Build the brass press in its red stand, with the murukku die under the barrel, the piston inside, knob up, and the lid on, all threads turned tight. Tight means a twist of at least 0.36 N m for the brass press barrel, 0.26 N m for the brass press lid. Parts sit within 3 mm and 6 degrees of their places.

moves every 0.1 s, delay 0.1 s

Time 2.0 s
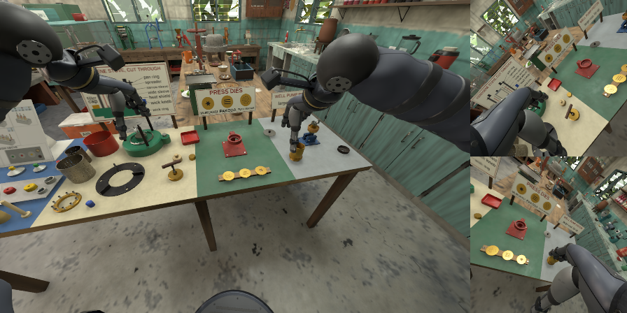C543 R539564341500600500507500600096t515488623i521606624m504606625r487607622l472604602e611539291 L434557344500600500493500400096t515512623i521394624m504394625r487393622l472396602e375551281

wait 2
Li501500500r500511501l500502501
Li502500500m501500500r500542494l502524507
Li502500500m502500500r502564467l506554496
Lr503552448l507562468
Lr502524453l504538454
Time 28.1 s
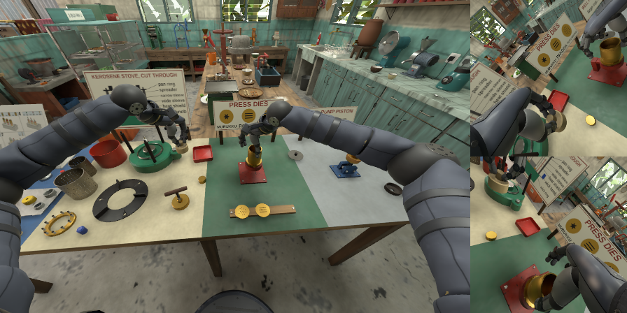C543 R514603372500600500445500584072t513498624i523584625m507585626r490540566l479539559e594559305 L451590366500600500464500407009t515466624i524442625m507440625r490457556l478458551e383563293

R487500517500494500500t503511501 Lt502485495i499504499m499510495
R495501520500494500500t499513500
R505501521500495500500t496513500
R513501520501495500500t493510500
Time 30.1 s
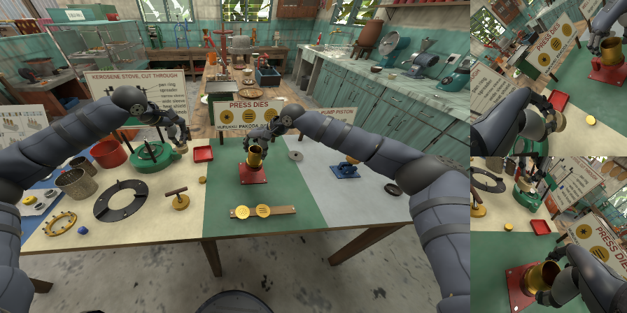C543 R522607370500600500426500567060t515509624i523584625m507584626r490540566l479539559e599564301 L451591366500600500464500407009t516465624i524442625m506440625r490457556l478458551e383564292

Rt500512500i500488500m500488500
R500499500500501500500t500501500i501500500m500499500
R501500499500502500500t501512499i499497499m499496498r500500498l500500499
R501500499500502500500t502525495i499491498m499490496r500500497l500500497
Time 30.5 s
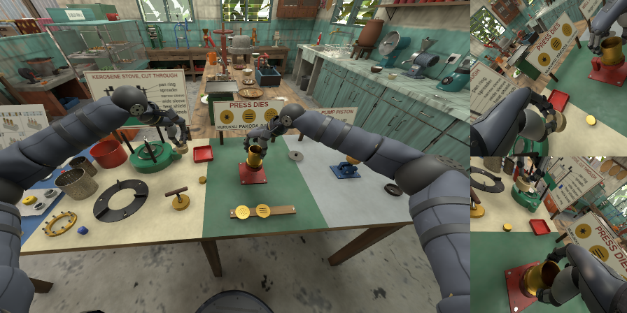C543 R522607370500600500427500569052t515512625i524579626m507579626r490540566l479539559e599564301 L451591366500600500464500407009t516465624i524442625m506440625r490457556l478458551e383564292

R500500500500503500500t503533492i498485497m499485495l501500497
R500499500500509500500r500500497
R500499500500516500500t504533491i498482497m500482495r500500497l501501498
R500499501500525500500m500481495l501501498e498491502
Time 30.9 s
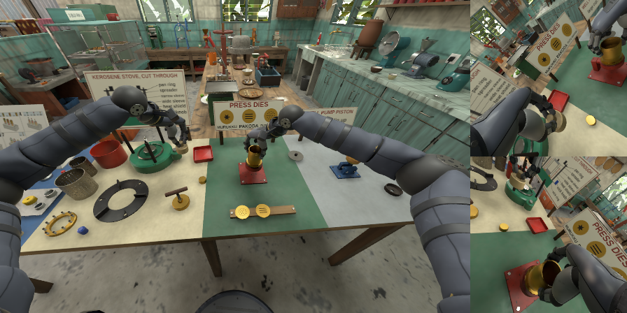C543 R522607370500600500435500576048t511516624i524578625m506579625r490540563l479539556e600563301 L451591366500600500464500407009t516465624i524442625m506440625r490457556l478458551e383564292

R501499501500532500500t510533491r500500497l500500498
R502499501500533500500t515534492i497485497l500500498
R502499501500531500500t519533492r500501497l500500498
R502499501500527499500t523533492i496485497l500501498
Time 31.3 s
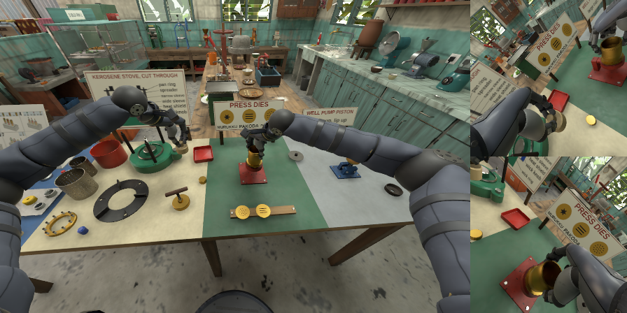C543 R522607370499600500472500596046t502517623i526576625m508579625r490540560l479540553e598561302 L451591366500600500464500407009t516465624i524442625m506440625r490457556l478458551e384564292

R500499499500521499500t524534491i495484497r500501498 Lt498486495
R496499497500513500500
R494499497t524532491i495482496m499488496r500501498l500501499
Rt525531492m499490497
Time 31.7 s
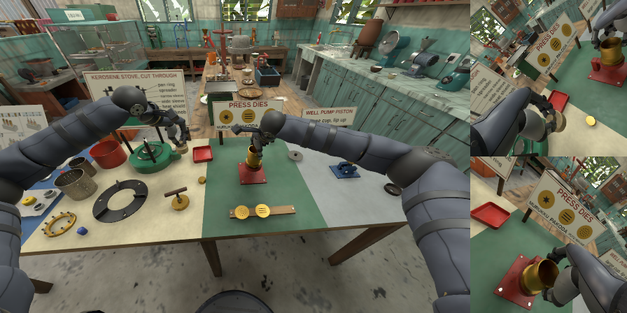C543 R523607371500600501497499600041t505518623i524577625m507573624r490541558l478541552e594561304 L451591366500600500464500407009t515465623i524442625m506440625r490457556l478458551e383564292

Rt524529492i497482496l500501499 L498500499
Ri498483496r499501499
Rt522528492m499491497
R498499499500500500500 B500500500
Ri497483497m499492498r500501500
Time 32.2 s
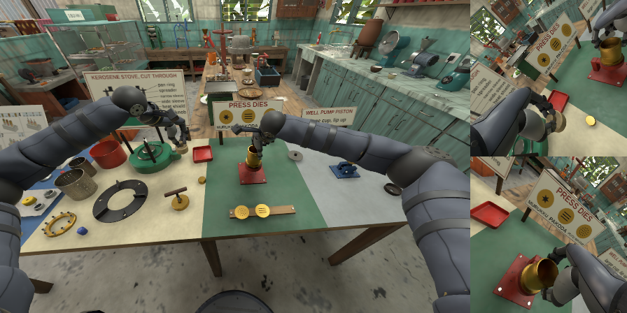C543 R523607371500600501497499600041t507518623i523577625m506572624r490542556l478542551e594560304 L451591366500600500464500407009t515465623i524442625m506440625r490457556l478458551e383564292

Rm500496499
Ri497482496m500499500
Rt513525494i498483497
R490499499t508511499i499492499m500499500
R487499498499500501500t500499500i501500500m500499500 Lt500487495
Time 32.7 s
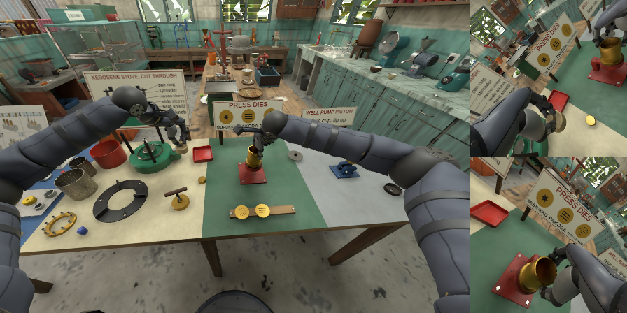C543 R525607371501600501496499600039t511519624i523578625m505569623r490543556l478542551e594561304 L451591366500600500464500407009t515465623i524442625m506440625r490457556l478458551e383564292

R487499498499499501500t501498500i500502500m500501500
R488499497499498501500t503498500i500503500m500503500
R490499497500497501500t504497500i500504500m500504500
R492499498500497501500t505492500i500509500m501511500r500499502l500499501
